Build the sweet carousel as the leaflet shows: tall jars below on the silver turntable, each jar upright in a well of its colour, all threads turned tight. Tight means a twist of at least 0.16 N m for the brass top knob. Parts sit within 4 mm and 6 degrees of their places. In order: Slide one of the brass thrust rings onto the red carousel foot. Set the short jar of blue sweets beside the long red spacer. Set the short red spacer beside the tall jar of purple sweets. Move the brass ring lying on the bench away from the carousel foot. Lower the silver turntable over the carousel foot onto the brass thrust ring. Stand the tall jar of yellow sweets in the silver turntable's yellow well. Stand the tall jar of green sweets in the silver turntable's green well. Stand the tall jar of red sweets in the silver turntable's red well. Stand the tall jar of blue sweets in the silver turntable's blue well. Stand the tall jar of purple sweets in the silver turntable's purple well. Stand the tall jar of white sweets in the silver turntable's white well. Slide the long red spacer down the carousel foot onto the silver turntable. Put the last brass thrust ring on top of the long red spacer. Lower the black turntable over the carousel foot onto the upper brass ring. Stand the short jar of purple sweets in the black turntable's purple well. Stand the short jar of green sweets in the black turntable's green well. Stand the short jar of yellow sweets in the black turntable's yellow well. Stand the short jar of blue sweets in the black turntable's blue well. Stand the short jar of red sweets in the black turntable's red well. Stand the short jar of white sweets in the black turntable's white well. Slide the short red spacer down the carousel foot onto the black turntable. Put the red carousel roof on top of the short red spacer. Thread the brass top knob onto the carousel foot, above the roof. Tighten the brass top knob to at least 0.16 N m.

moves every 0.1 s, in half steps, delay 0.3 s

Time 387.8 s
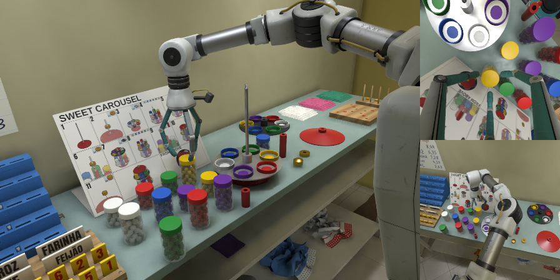C524 R476607463500600500440500420057t500465699i530518699m470518699e564518455

Rt500504500i496498500m504498500
Rt500504500i496498500m504498500
Rt500501500i499499500m502499500
Rt500506498i491495497m509495497
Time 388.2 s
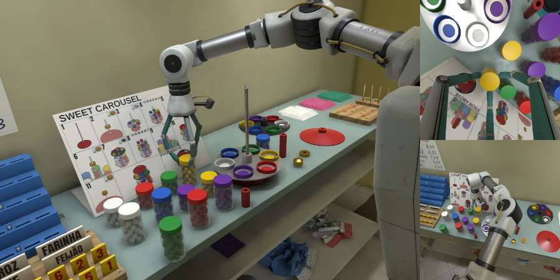C524 R476611463500600499440500420047t500470699i526515699m474515699e564519455

Rt500513497i483490495m517490495
Rt500517495i479488493m521488493
R502492496t500516496
R501460498
R504424502m521487493
R519396522502500501500
R541392545
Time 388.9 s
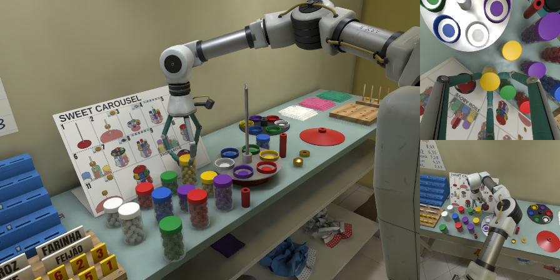C524 R477611463500600500440500420043t500472698i524514699m476514699e564519455

R565418575500502500500
R582446596
R591470610500504500500
R596478615
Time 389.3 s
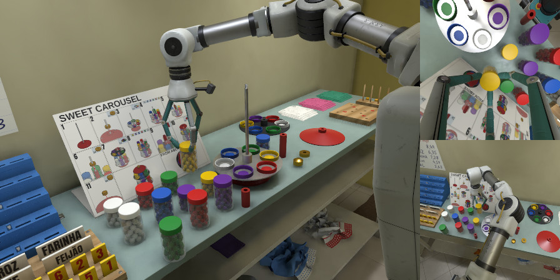C524 R479598466500600500440500420043t500472698i524514699m476514699e567513455

R598484615501504498500
R600484614501504498500
R609486605501504498500
R617484587503504499500e583500515
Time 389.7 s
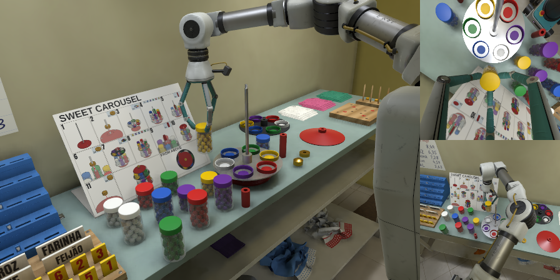C524 R492591482499600500439499421043t500472698i524514699m476514699e579512459

R626484541503504499500e608492513
R630484492503506499500e630486507
R621486440e640486501
R608488404500504500500i479489493m520487493e637486493
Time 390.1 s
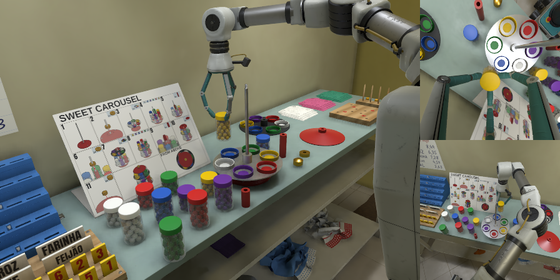C524 R508590500500600500437500422043t500472698i524514699m476514699e590513462

R596490383500504500500e628492487
R586496376e614500485
R568518397e588512489
R548538425e557520495
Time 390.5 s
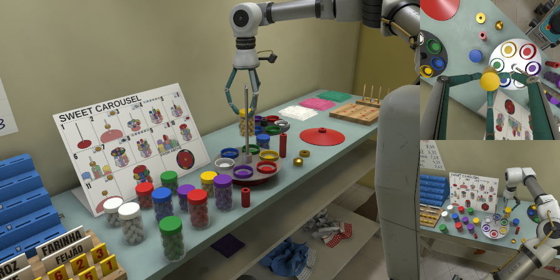C524 R528588496500600501435501424043t500472698i524514699m476514699e611510462

R526538457
R512524479
R502508490498502499500
hold
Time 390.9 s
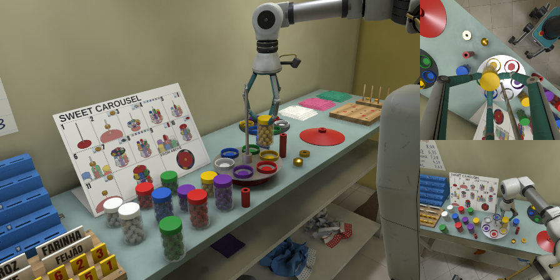C524 R540590479499600502434501425043t500472698i524515699m475514699e627510460

R500498496
hold
hold
R500504496
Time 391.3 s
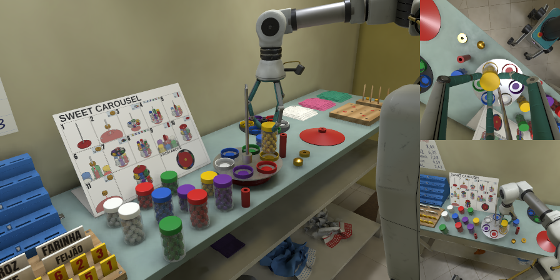C524 R541593477500600501434501425043t500472698i524515699m475514699e628512460

R500514496498500499500
R500522496
R500526496
R500524496
R500522496
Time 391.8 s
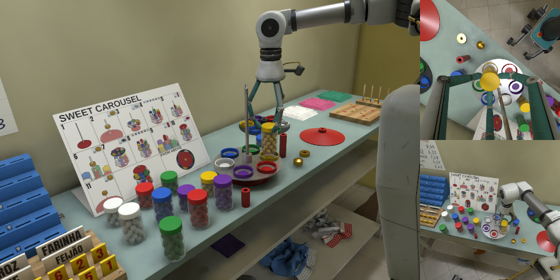C524 R541594477500600500433500425043t500472698i524515699m475514699e628512460

hold
hold
hold
R502500496i480488494m522488493
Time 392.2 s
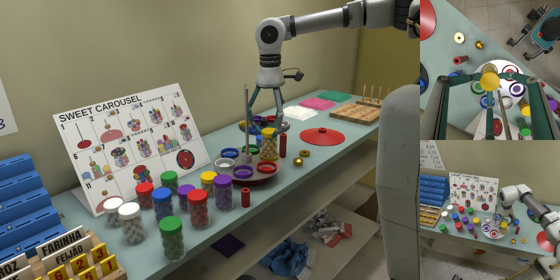C524 R541599476500600500433500425043t500472698i524515699m475514699e628514461

hold
hold
R499498497
Rt500511498i485491496m516491495
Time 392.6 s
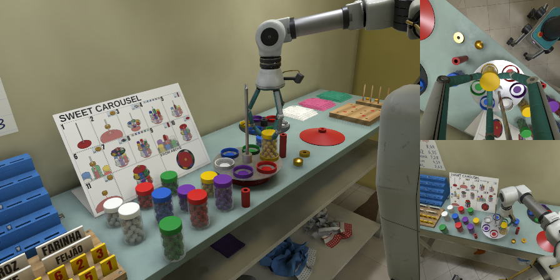C524 R541600476500600500433500425043t500472699i524514699m475514699e628514461

Rt500504499i495497499m505497499
R499498497500502500500t500499500i501500500m499500500
Rt500499500i501501500m499501500
R499492497502500501500t500498500i501501500m498501500
R499462497t500498500i501501500m498501500
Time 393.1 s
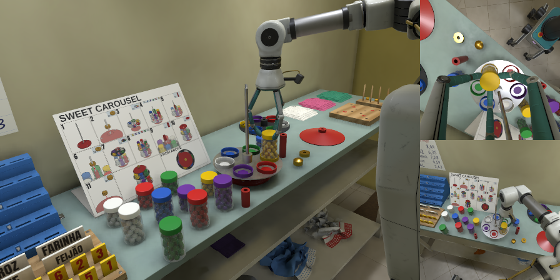C524 R541600477500600500433500425044t500471699i525514699m475514699e628514461

R499424497t500494500i505503500m494503500
R500384496t500492500i507504500m493504500e508462486
R502362496e507454484
R502350496i504502500e504450482
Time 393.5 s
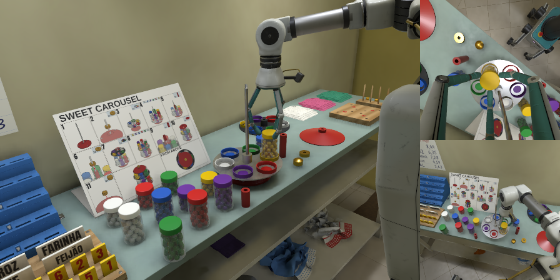C524 R541598477500600500433500426049t500468699i527515699m473516699e628514461

R500346496500500500500t500499501e497452483
R499346488m499501500e493450482
R496352479500498500500e488450482
R489386445500488500500e488456484
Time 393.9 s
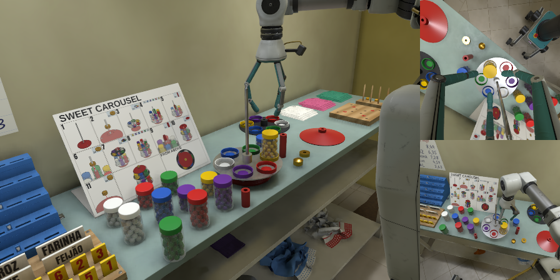C524 R541577477500600500433500425064t500461699i533519699m467519699e629507459

R478428411500478500500
R471482382501470498500
R463520372501468498500
R454546368500466500500
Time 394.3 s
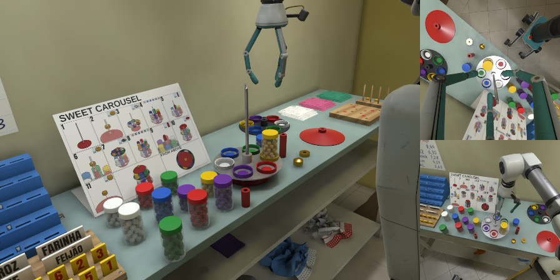C524 R540556472499600500436500424065t500461700i534519699m466520699e627499456

R446558371498466499500e453498508
R432564378498466499500e433496508
R422564385498466499500e416494507
R413564391499466502500e402498505
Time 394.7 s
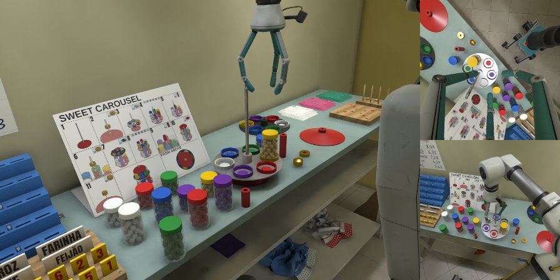C524 R534558453500600501450501413065t500461700i534519699m466520699e623496455

R406564397499466502500e392500502
R402564400499468502500
R400564401499468502500
R400566401499468502500
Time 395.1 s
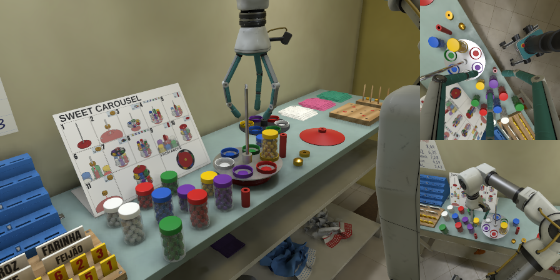C524 R522569436500600501467501406065t500461700i534519699m466520699e610495456

R400566401499466502500
R400564401499466502500
R402564400500466500500e369528466
R401564402499468502500e373526457
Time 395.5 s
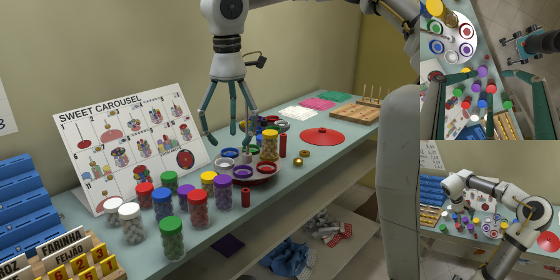C524 R506579421500600501484501401065t500461700i534519699m466520699e590495455

R401564402499468502500e375532451
R401564402499468502500
R402564404499468502500
R415566414499472502500
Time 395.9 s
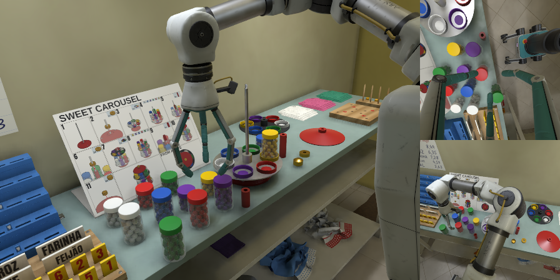C524 R491590406500600500502500400065t500461700i534519699m466520699e569499449

R432562431501476503500
R457544455
hold
hold
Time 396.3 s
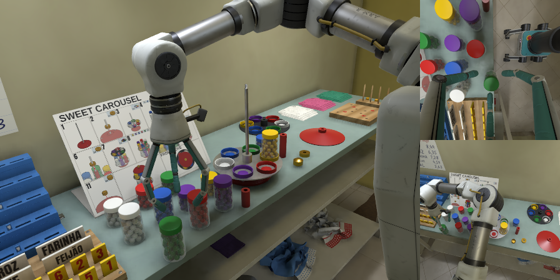C524 R476600392500600500518500402065t500461700i534519699m466520699e550505440

hold
hold
hold
R502512496t500505500i496498500m504497500
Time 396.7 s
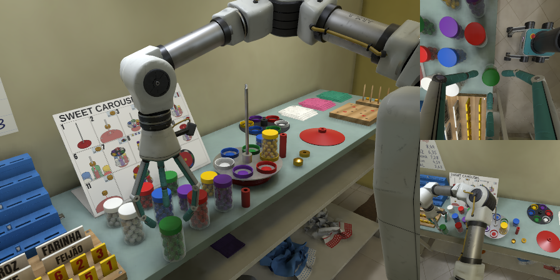C524 R472604388499600500523501403065t500461700i534519699m466520699e543509437

R502526496499500497500
R502536496t500505500
R502534496t500506500i496498500m504498500
R502524496i496498500m504498500
Rt500506500i496498500m504498500
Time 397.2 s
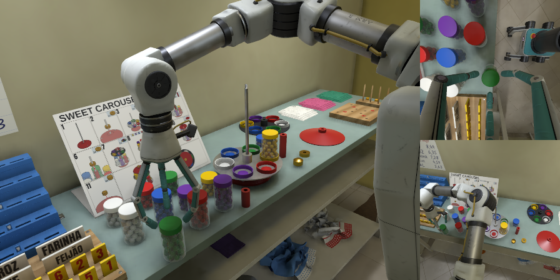C524 R472606388499600500523500403059t500464700i531518699m469518699e543509437

Rt500506500i496498500m504498500
Rt500501500i496498500m500500501
Ri496498500
Rt500507498i493496498m508495498
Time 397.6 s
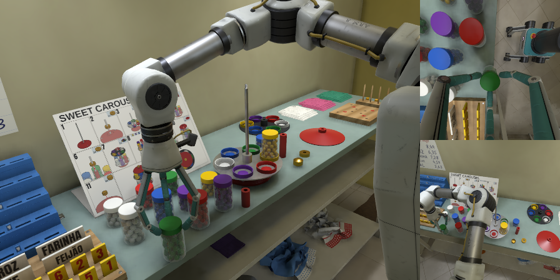C524 R472611388500600500523500403048t500471700i527516699m473516699e542512437

Rt500514496i487492496m517490495
Rt500519494i479488493m523487492
R499492497i479487493
R500462496t500516496m521487493
R499426497
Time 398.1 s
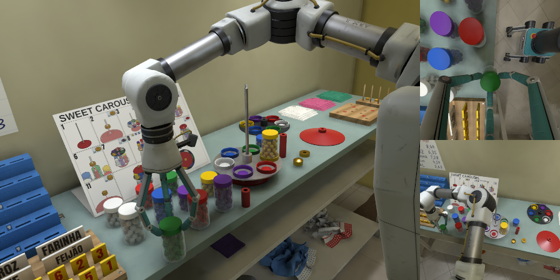C524 R473611388500600500523500403044t500473699i524515699m474515700e542512437

R499388497
R500368500
R501360518
R504370541
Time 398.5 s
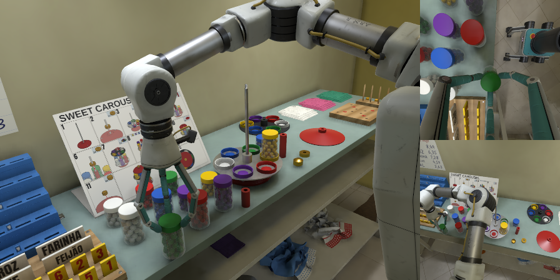C524 R472607388500600500523500403043t500475699i524515699m474516699e543510437

R507402578
R509438607
R510474631
R511496643
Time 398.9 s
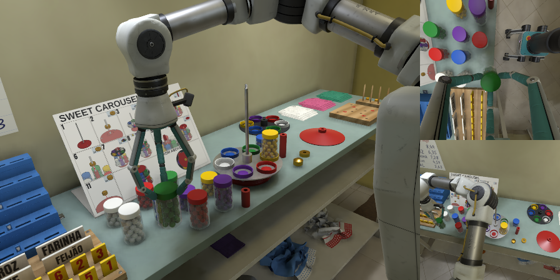C524 R472587390500600500523500403043t500474699i524515699m474516699e547501437

R510508645
R512512645
R511512643e539524535
R511514643i478488493
